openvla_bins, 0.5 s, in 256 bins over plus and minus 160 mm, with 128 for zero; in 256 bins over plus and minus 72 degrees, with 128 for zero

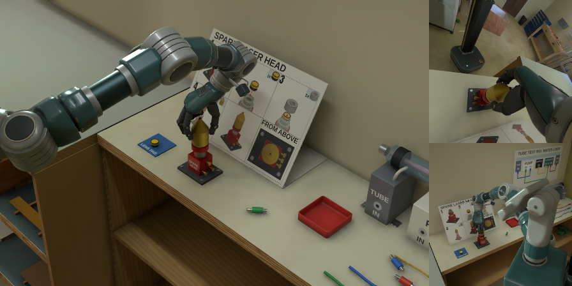R -37 -30 1877, -1 80 60, -97 15 -21, 44, tips 15 17 124, 25 76 126, 6 76 126, -10 43 56, -22 42 51. Base. Camera 1222, 1 -80 -59

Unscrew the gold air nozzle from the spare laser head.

128 128 128 127 207 187 157 128 122 128 127 135 128 128 135 128 128 127 134 128 127 133 128 128 128
